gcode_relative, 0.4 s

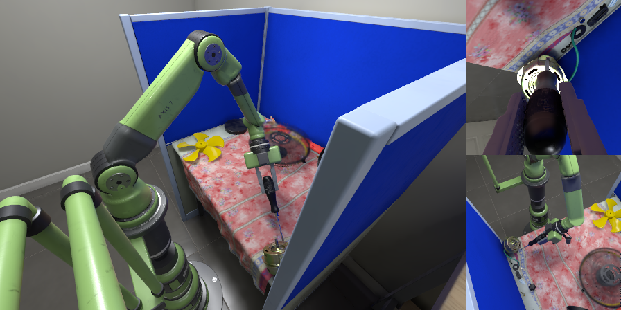R 370 -142 147, -17 -66 -73, 84 -48 24, 31. Camera 47 -410 645, 42 63 -65, 83 -56 0

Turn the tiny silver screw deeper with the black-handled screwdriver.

G91 G1 X-2.3 Y3.4 Z4.4 A17.7 B27.1 C34.8 S0.0
